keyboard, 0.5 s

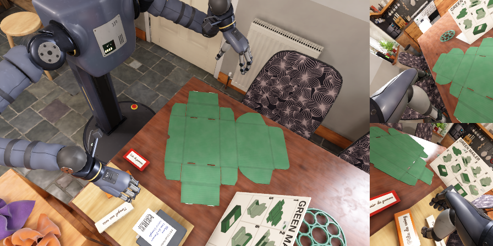R -158 770 236, 0 100 -1, 97 0 -22, 58, tips 15 10 124, 21 84 125, 4 83 125, -13 84 121, -28 86 109. L 215 605 668, 0 100 0, -81 0 59, 96, tips 15 12 123, 21 -106 124, 4 -106 125, -13 -107 122, -28 -104 102. Base. Camera 1612, 5 84 54, 100 -6 0

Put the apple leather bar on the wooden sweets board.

R> d6 r4 w62 q29 z5 thumb 0 -2 0 index 0 2 0 middle 0 2 0 ring 0 2 0 little 1 1 0
